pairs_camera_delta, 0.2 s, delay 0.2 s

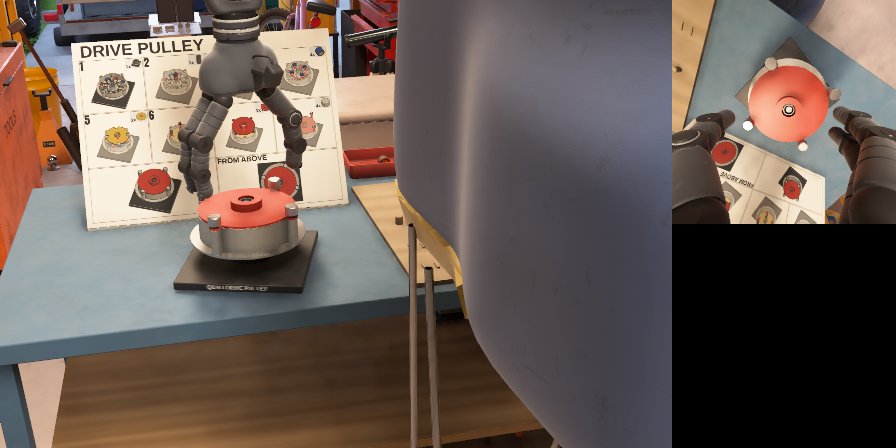R -122 -77 1108, 3 91 41, -79 27 -54, 129, tips 0 -77 177, 15 75 178, -15 75 178. Camera 534, -2 -91 -42

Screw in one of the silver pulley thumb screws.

position x=+7 y=-7 z=+9 rotation rx=-1.0 ry=-41.4 rz=-19.0 grip=-28 thumb thumb_x=+0 thumb_y=+11 thumb_z=+0 index index_x=+0 index_y=-19 index_z=+0 middle middle_x=+0 middle_y=-20 middle_z=+0
